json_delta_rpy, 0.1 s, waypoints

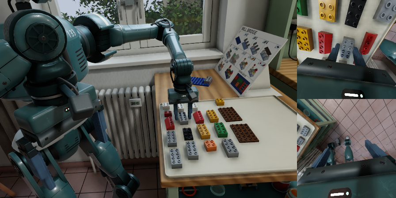R 376 -178 1075, 0 0 -100, 0 -100 0, 110. L 378 291 876, 0 1 -100, -84 -54 -1, 42. Base. Camera 636 -314 1315, -50 73 -47, 84 53 -9

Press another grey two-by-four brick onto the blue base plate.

{"right": {"position": {"x": 0.1, "y": -0.1, "z": -0.1}}, "left": {"position": {"x": 0.0, "y": -0.2, "z": -0.6}, "rotation": {"roll": -0.3, "pitch": 0.3, "yaw": 0.0}}, "base": {"forward": -0.3, "left": 0.4, "turn_left": 0.0}}
